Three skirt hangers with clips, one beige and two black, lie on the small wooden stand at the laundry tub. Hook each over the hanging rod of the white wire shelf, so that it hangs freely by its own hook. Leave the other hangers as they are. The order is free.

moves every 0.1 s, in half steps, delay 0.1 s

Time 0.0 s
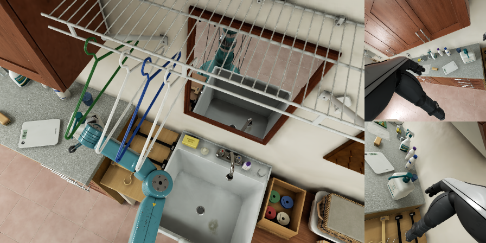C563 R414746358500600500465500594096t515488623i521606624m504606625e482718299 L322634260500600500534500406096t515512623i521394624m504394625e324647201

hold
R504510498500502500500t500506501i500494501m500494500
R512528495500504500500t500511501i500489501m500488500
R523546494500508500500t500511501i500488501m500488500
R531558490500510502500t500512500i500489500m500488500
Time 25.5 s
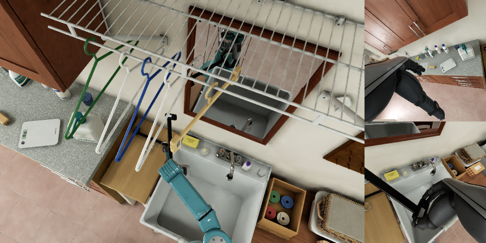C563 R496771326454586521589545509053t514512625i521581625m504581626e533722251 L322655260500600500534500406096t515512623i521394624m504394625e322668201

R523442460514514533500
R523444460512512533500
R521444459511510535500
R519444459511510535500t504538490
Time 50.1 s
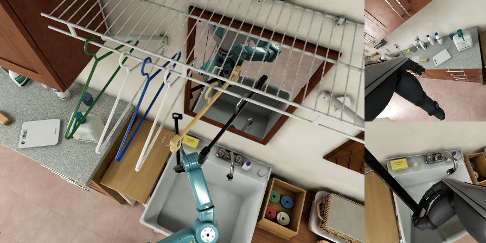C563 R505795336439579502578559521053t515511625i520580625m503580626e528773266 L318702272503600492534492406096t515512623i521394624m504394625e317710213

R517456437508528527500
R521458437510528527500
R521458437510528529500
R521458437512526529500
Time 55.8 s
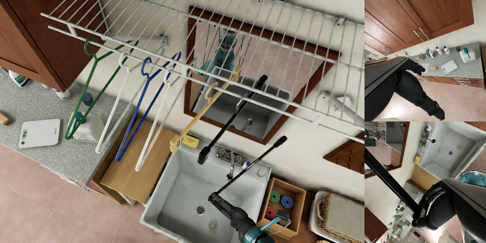C563 R528686283425497566510598515053t515511624i520579625m504580625e532705195 L318632272503600494534493406096t515512623i521394624m504394625e336643217

R500452500e500448498 L498450502e500454498
R500452500e500448498 L498450502e500454498
R500452500e500448498 L500450502e500454498
R500454500e500448498 L500452502e500454498
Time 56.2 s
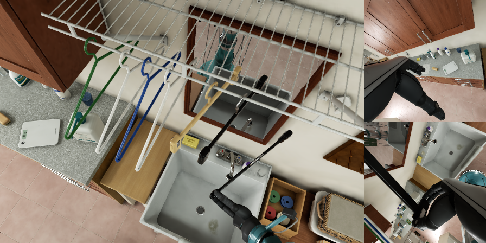C563 R528676283425497566510598515053t515511624i520579625m504580625e533694194 L318623272503600494534493406096t515512623i521394624m504394625e336633217

R500456500498500500500e500450498 L500454502e500456500
R500462500e498454496 L500458502e498456500
R500468502e498460494 L500466502e487460491
R500476502e498470496 L500476500e485470489
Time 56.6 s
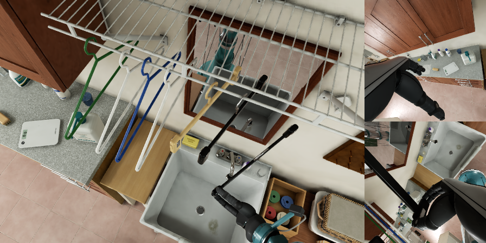C563 R528667283425498566510599514053t515511624i520579625m504580625e533683194 L318613272503600493534493406096t515512623i521394624m504394625e335623217

R498482500e498480496 L500486498e492482493
Re498488496 L500490498e498490498
R500494500 L500496500e500494500
Le500498500
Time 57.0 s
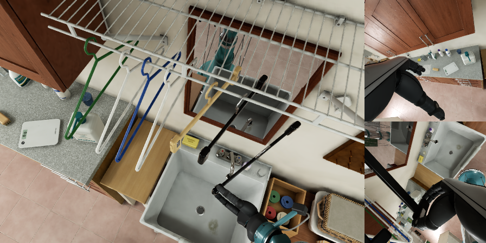C563 R528664283425498566510599514053t515511624i520579625m504580625e532679193 L318610272503600493534492406096t515512623i521394624m504394625e333619215

Le500500500
Le500498500
Le500498500
R500500500 Le502498502
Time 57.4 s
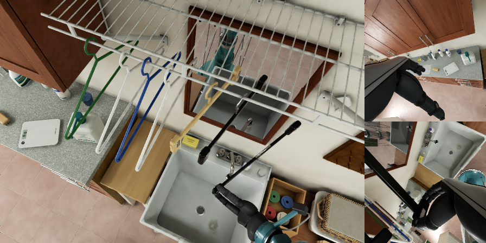C563 R528663283425498566510599514053t515511624i520579625m504580625e532678193 L318610272503600493534492406096t515512623i521394624m504394625e333619215

Le500500502
R500498500
R498484504500498498500e507500515
R495468510500496498500e514498533
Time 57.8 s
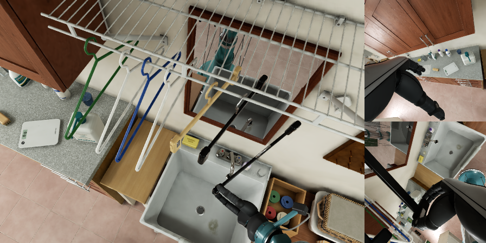C563 R528663283425498566510599514053t515511624i520579625m504580625e532678193 L318610272503600493534492406096t515512623i521394624m504394625e333619215

R493454516500492496500e517484545
R491446519498490496500
R491440519498488496500
R491440517498488496500
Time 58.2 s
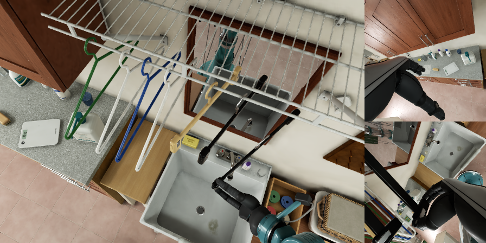C563 R527655285422500563512598514053t515511624i520579625m504580625e535675201 L318610272503600493534492406096t515512623i521394624m504394625e333619215

R495446516500492498500
R499454512500496500500
R505466512502498500500
R511476513504498498500
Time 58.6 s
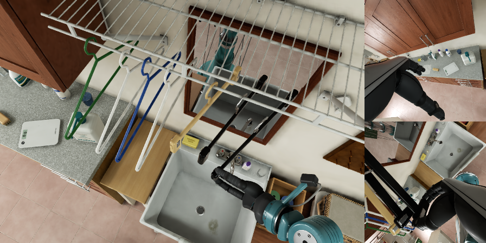C563 R525644288418503558513598513053t515511624i520579625m504580625e535666210 L318610272503600493534492406096t515512623i521394624m504394625e333619215

R519486517504500496500
R522490522
R521492520500500500500
R517496517496500504500
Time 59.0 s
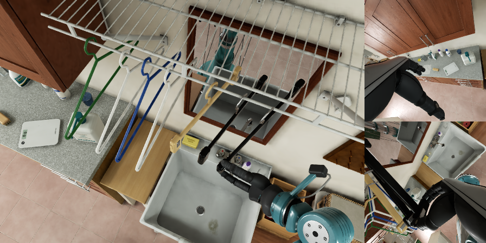C563 R529640292418503557514598515053t515511624i520579625m504580625e535662215 L318610272503600493534492406096t515512623i521394624m504394625e333619215

R511500513493500508500
R507502509491500509500
R504504502489502511500
R500504498489502513500t504538491
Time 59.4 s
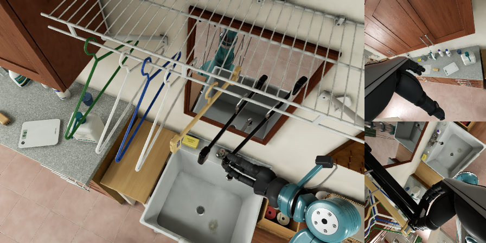C563 R531640295418502557510599511053t515511624i520579625m504580625e535660219 L318610272503600493534492406096t515512623i521394624m504394625e333619215

R496504496489500513500
R494504496489500511500
R496504496
R498502498
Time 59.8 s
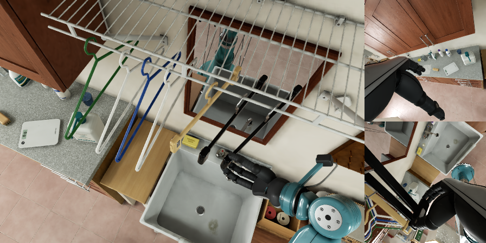C563 R531641294418499557501600503053t516511624i520579625m504579625e535660221 L318610272503600493534492406096t515512623i521394624m504394625e333619215

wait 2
Rt502531494i500480496m500488497
Rt500512499i500492499m500495499
Rt500499500i500501500m500501500
Rt500499500
Rt500499500i500502500m500502500
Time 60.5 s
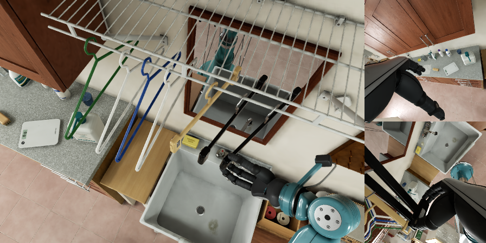C563 R531641294418499557500600502056t516509624i521580625m504580625e535660220 L318610272503600493534492406096t515512623i521394624m504394625e333619215

Rt500499500i500502500m500502500
Rt500496500i500505500m500505500
Rt500494500i500508500m500508500
Rt500496500m500506500
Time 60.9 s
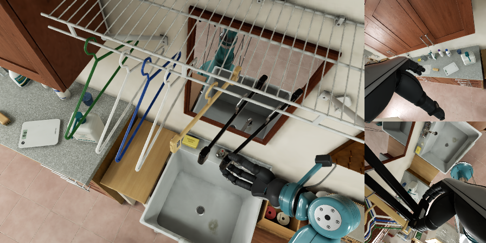C563 R531641294418499557500600502061t516507624i521583625m504583625e535660220 L318610272503600493534492406096t515512623i521394624m504394625e333619215

Rt500499500i500503500
R500500498t499502500
R511500493
R523500484
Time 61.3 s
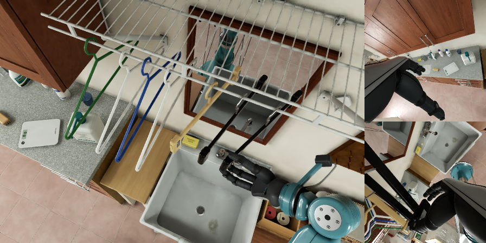C563 R531641294418499557500600502070t516504624i521589625m504589625e535660220 L318610272503600493534492406096t515512623i521394624m504394625e333619215

R534506470t500501500
R537512459504502500500
R528530444510508497500e505534438
R515548433516514495500e501562404
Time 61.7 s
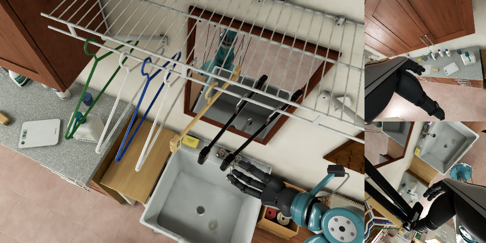C563 R537642288418498558500600503069t515505624i521589625m504589625e535661219 L318610272503600493534492406096t515512623i521394624m504394625e333619215

R503556430518514495500 Le502500500
R499554438518514495500
R498546450514510495500
R499536462508508497500e489554459
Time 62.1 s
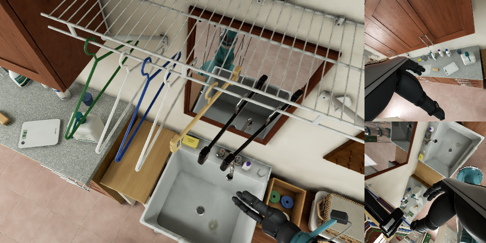C563 R539652275424493565504599516069t515505624i521589625m504589625e534676199 L318610272503600493534492406096t515512623i521394624m504394625e333619215

R501522480504504498500e495534484
hold
hold
hold
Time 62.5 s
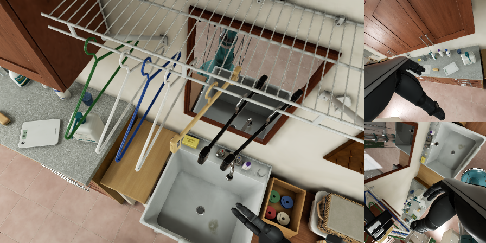C563 R539657270427491567506598520069t515505624i521589625m504589625e533684193 L318610272503600493534492406096t515512623i521394624m504394625e333619215

hold
hold
R500500500
hold
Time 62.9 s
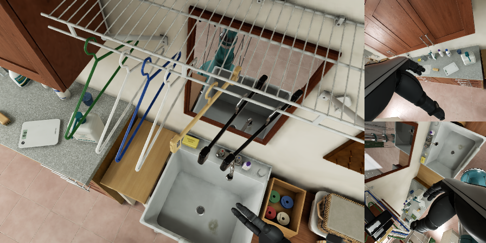C563 R539657270427491567506598520069t515505624i521589625m504589625e533684194 L318610272503600493534492406096t515512623i521394624m504394625e333619215

hold
hold
hold
hold
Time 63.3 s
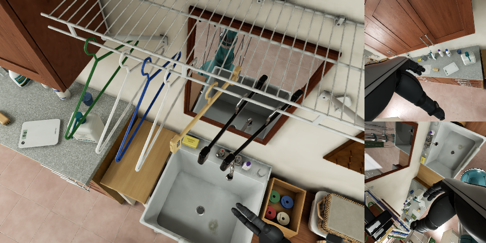C563 R539657270427491567506598520069t515505624i521589625m504589625e533684194 L318610272503600493534492406096t515512623i521394624m504394625e333619215

done
